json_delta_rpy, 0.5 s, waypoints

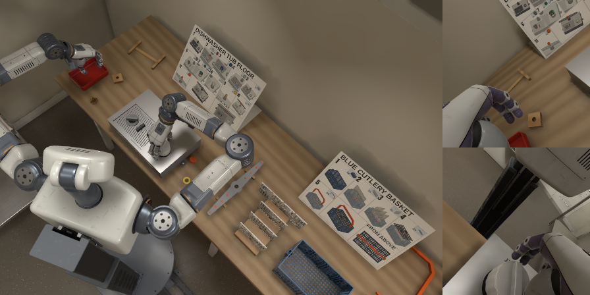R 396 -58 121, 0 1 -100, -96 29 0, 68, tips 15 5 124, 24 88 125, 6 88 125, -10 40 66, -21 39 59. L 577 329 219, 0 0 -100, -88 47 0, 46, tips 15 -16 124, 24 -78 125, 6 -77 125, -10 -40 66, -21 -39 59. Base. Camera -139 -394 1478, 41 7 -91, 34 -94 8

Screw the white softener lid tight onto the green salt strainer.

{"right": {"position": {"x": 0.8, "y": 0.0, "z": -0.2}, "rotation": {"roll": -0.7, "pitch": 0.1, "yaw": 58.1}, "grip": 0.71, "thumb": {"thumb_x": 0.1, "thumb_y": -0.6, "thumb_z": 0.0}, "index": {"index_x": 0.0, "index_y": -0.1, "index_z": 0.0}, "middle": {"middle_x": 0.0, "middle_y": -0.2, "middle_z": 0.0}, "ring": {"ring_x": -0.1, "ring_y": 0.0, "ring_z": -0.3}, "little": {"little_x": 0.1, "little_y": 0.3, "little_z": 0.1}}, "left": {"position": {"x": -0.3, "y": 0.0, "z": -0.5}, "thumb": {"thumb_x": -0.1, "thumb_y": -0.1, "thumb_z": 0.0}, "index": {"index_x": 0.0, "index_y": 0.2, "index_z": 0.0}, "middle": {"middle_x": -0.3, "middle_y": -0.6, "middle_z": 0.3}, "ring": {"ring_x": 0.0, "ring_y": 0.0, "ring_z": 0.1}, "little": {"little_x": 0.1, "little_y": -0.1, "little_z": 0.0}}}
